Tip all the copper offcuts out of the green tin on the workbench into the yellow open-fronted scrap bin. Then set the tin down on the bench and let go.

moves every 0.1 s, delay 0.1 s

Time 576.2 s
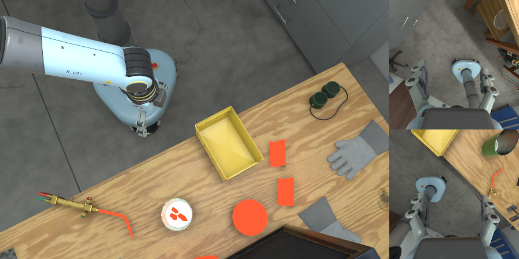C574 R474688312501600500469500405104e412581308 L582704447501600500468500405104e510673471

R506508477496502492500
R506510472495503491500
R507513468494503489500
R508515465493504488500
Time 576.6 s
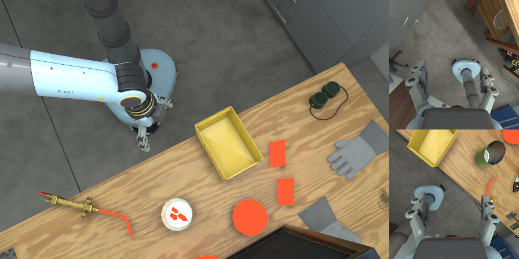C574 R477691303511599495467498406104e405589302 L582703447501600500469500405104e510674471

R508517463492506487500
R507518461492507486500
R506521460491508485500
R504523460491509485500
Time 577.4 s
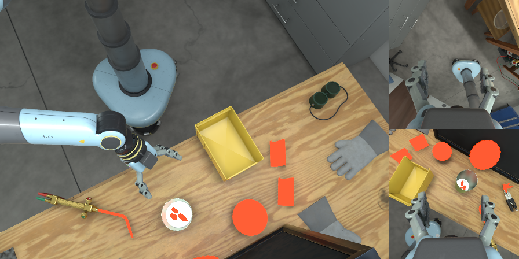C574 R481708273542585468447494416104e383631296 L582703447501600500468500405104e510673471

R495529479491513487500
R494530484491512488500
R494529490491512489500
R493528495492511491500
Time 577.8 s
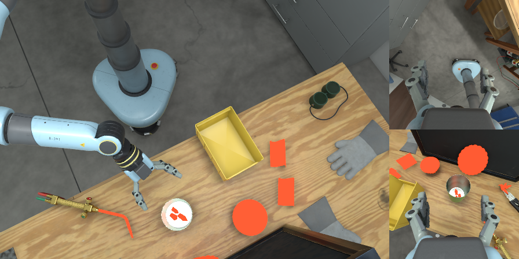C574 R479722263549570448430496428104e375658303 L582703447501600500469500405104e510674471

R494526500493510492500
R494524503494509493500
R496520506495508493500
R496517507496507495500
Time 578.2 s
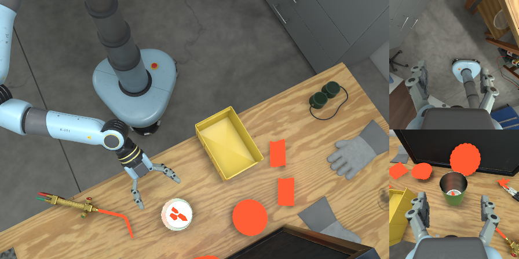C574 R477731263548561437422498438104e374677315 L582703447501600500469500405104e510674471

R497514507496505496500
R498511506497504497500
R499508505498503498500
R499504503
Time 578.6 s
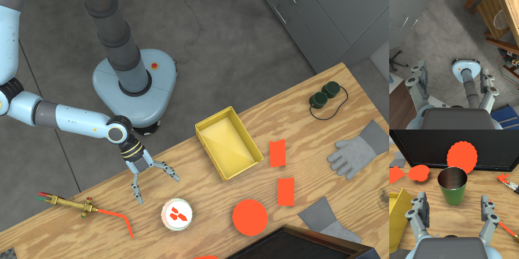C574 R476737266547554430417500445104e374688325 L582703447501600500469500405104e510674471

hold
hold
hold
R505504495
R511510488
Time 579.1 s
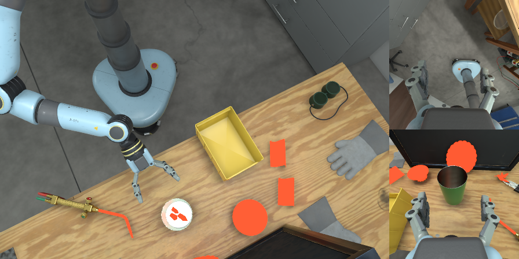C574 R476738266546553429416500446104e374689326 L582703447501600500468500405104e510674471

R516516481500500499500
R519519476
R520521473
R520521472
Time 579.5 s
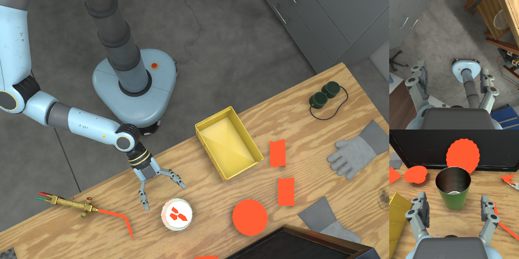C574 R481743261546553429416500446104e383695329 L582703447501600500469500405104e510674471

R518519474
R515516478
R511511484
R507508489
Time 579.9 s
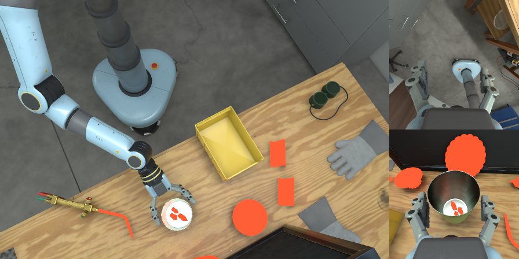C574 R489751249546553429416500445104e398698330 L582703447501600500469500405104e510674471

R503504494
hold
hold
hold
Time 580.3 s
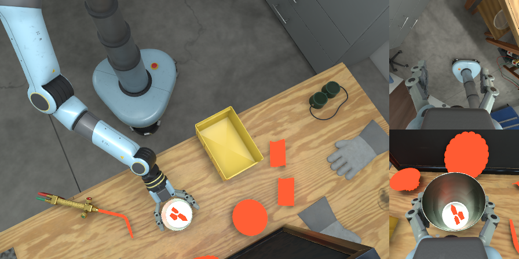C574 R491754245547553429416500445104e403698329 L582703447501600500469500405104e510674471

hold
hold
hold
R499499500
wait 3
R500499500500500500480
hold
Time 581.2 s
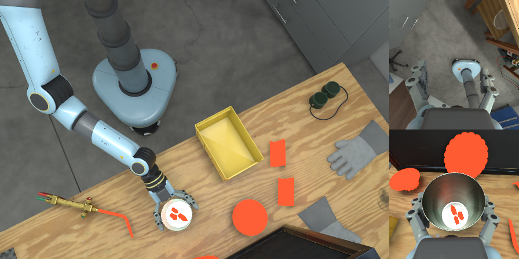C574 R491754245546553429416500445104e403698329 L582703447501600500469500405104e510674471

hold
hold
hold
hold
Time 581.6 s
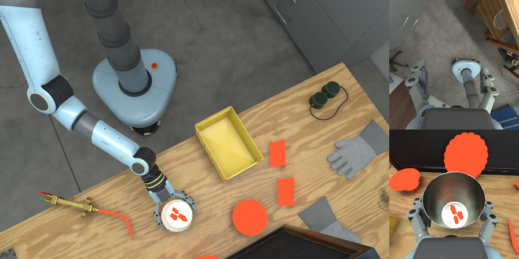C574 R491754245546553429416500445095e403698329 L582703447501600500468500405104e510674471

R501494501
R502484503500500500500
R506472508499499503500
R511464516498497507500
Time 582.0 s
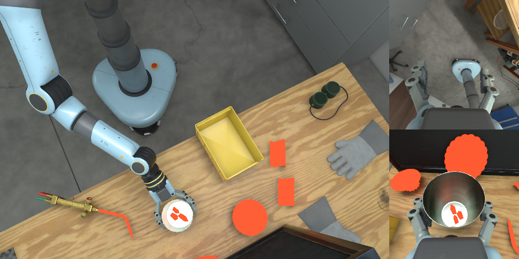C574 R492752246546553429416500445094e402697329 L582703447501600500468500405104e510674471

R517464524497494510500
R521471528496493513500
R523480530495492515500
R523485529494492516500
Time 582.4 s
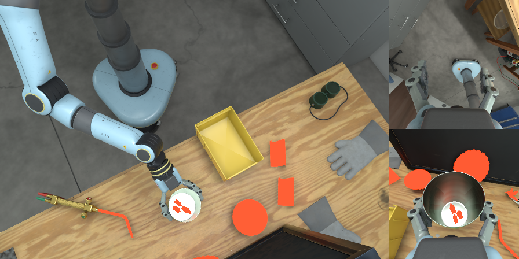C574 R497739254543557430421487440094e401697329 L582703447501600500469500405104e510673471

R522489529494492515500
R521491529494492515500
R521493529493491515500
R521495529492491515500
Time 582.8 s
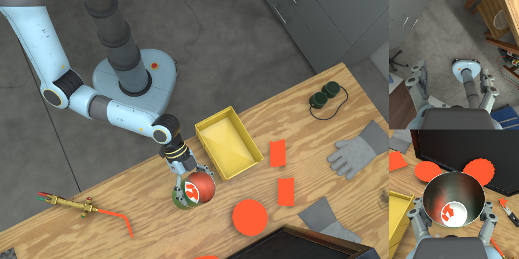C574 R505734264539560430431468435094e410702336 L582703447501600500468500405104e510674471

R520498528492492514500
R519498527492492514500
R518499525492492514500
R517500524491492514500
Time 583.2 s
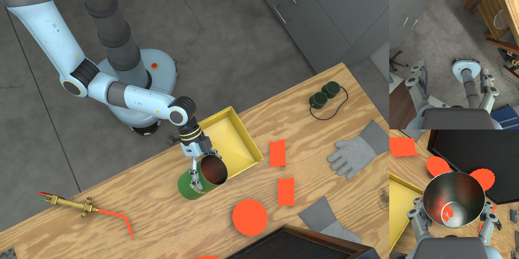C574 R515733276534560427450446432094e421705346 L582703447501600500469500405104e510674471

R516501521491492513500
R513501519491493512500
R511500515492493510500
R508500512493494509500
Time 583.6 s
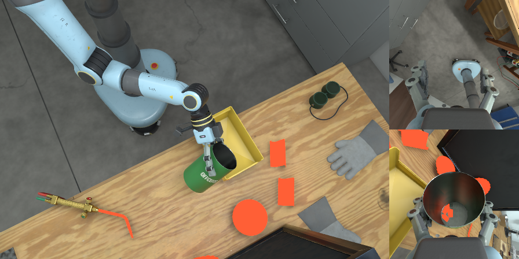C574 R521733285530557424469430436094e429706356 L582703447501600500469500405104e510674471

R505500508496496506500
R502500504
hold
R499499500499500500500
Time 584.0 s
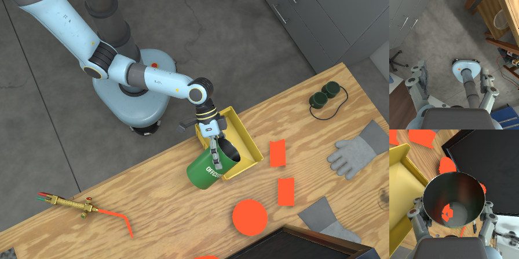C574 R524733288530555422480424439094e432706359 L582703447501600500468500405104e510674471

hold
hold
R502500504497498504500
R505501508494496507500
